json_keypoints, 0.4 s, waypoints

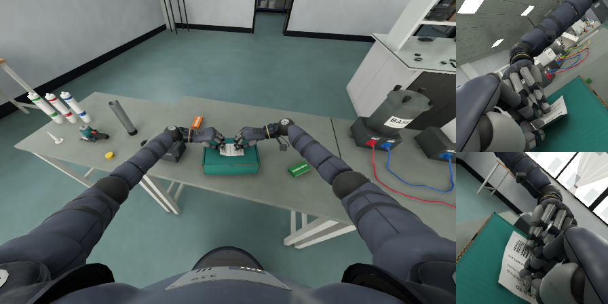R 582 -52 98, 0 51 -86, -1 86 51, 0, tips 14 48 121, 22 54 126, 4 54 125, -13 51 122, -28 53 110. L 580 30 106, 1 -67 -74, -1 74 -67, 0, tips 15 -39 124, 21 -51 125, 4 -52 124, -13 -48 122, -27 -50 110. Base. Head 0 52. Camera 124 -1 643, 62 0 -78, 0 -100 0
{"right": {"points": [582.0, -112.4, 201.4, 581.8, -60.1, 92.9, 581.6, -42.9, 103.0], "thumb": [14.4, 47.9, 121.4], "index": [21.6, 54.3, 126.3], "middle": [4.2, 54.0, 125.5], "ring": [-12.6, 50.8, 121.6], "little": [-27.8, 53.3, 109.5]}, "left": {"points": [578.5, 110.3, 195.1, 580.2, 37.1, 99.6, 580.4, 22.3, 113.0], "thumb": [14.7, -38.8, 123.6], "index": [20.7, -51.3, 125.0], "middle": [4.5, -51.8, 124.2], "ring": [-12.9, -48.3, 122.3], "little": [-27.5, -49.5, 109.7]}, "base": [0.0, 0.0, 0.000], "head": [0.000, 0.899]}

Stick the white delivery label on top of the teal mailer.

{"right": {"points": [582.2, -110.6, 193.0, 581.5, -59.1, 84.2, 581.2, -41.8, 94.2], "thumb": [17.7, 66.9, 110.9], "index": [20.0, 37.1, 118.6], "middle": [4.7, 46.1, 121.4], "ring": [-12.6, 46.8, 121.6], "little": [-27.8, 49.3, 109.5]}, "left": {"points": [579.6, 111.1, 200.2, 580.9, 38.0, 104.6, 581.1, 23.2, 118.0], "thumb": [15.2, -38.2, 123.6], "index": [20.7, -52.8, 125.0], "middle": [4.5, -53.3, 124.2], "ring": [-13.0, -48.3, 121.7], "little": [-27.5, -51.0, 109.7]}, "base": [0.0, 0.0, 0.001], "head": [0.001, 0.896]}
